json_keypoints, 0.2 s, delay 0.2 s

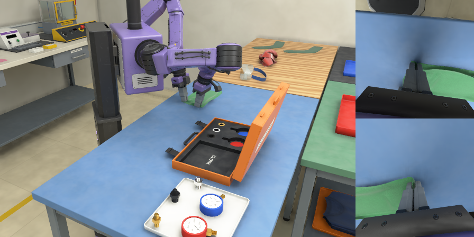R 322 -96 16, -13 18 -97, -81 -59 0, 7. L 281 -11 16, 14 -18 -97, 81 59 0, 4. Base. Camera -243 -1402 643, 30 84 -45, 94 -33 0
{"right": {"points": [337.2, -117.6, 133.0, 332.4, -87.6, 16.2, 310.8, -103.4, 16.1]}, "left": {"points": [264.3, 10.7, 132.7, 290.9, -4.3, 16.1, 271.3, -18.6, 15.9]}, "base": [0.0, 0.0, 0.000]}

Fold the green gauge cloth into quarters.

{"right": {"points": [352.0, -107.6, 161.8, 347.2, -77.5, 44.9, 324.6, -94.1, 44.9]}, "left": {"points": [276.9, 19.1, 160.2, 303.3, 4.8, 43.4, 282.9, -10.1, 43.3]}}
